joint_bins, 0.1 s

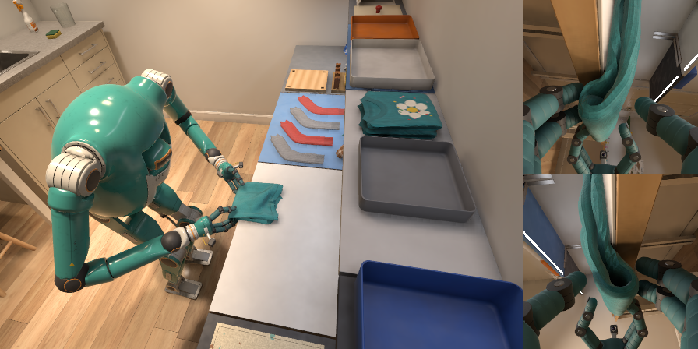R joints 8 35 -32 118 -142 -2 -18, 403 -60 5, 74 67 -6, -7 -1 -100, 44, tips 0 -31 146, 12 30 147, -12 30 147. L joints 8 36 -32 118 -139 -4 -20, 403 69 9, 74 -67 -5, 6 0 100, 43, tips 0 30 146, 12 -30 147, -12 -30 147. Torso joints 401. Base. Camera 711 -667 877, -20 67 -71, 97 21 -7

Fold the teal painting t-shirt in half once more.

128 128 128 128 128 128 128 69 128 129 128 128 127 128 128 127 128 128 128 128 128 128 128 128 68 128 126 128 128 129 128 128 129 128 128 128 128 128
